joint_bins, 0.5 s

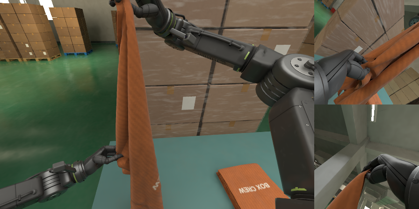R joints -60 139 79 77 45 71 95, 458 -73 856, -36 92 -17, -6 15 99, 0, tips 9 44 100, 19 46 105, 4 51 107, -10 41 103, -23 42 92. L joints 80 46 -109 107 47 25 116, 455 -20 442, -41 -91 1, -91 41 0, 0, tips 13 -43 100, 19 -52 106, 2 -49 104, -11 -45 102, -23 -46 92. Torso joints 938. Base. Head -20 32. Camera 139 -31 830, 80 -29 -53, -34 -94 0

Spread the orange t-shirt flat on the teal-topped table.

128 128 128 128 128 128 128 0 128 128 128 128 128 128 128 128 128 128 128 128 128 128 128 128 128 128 128 128 128 128 0 128 128 128 128 128 128 128 128 128 128 128 128 128 128 128 128 128 128 128 128 128
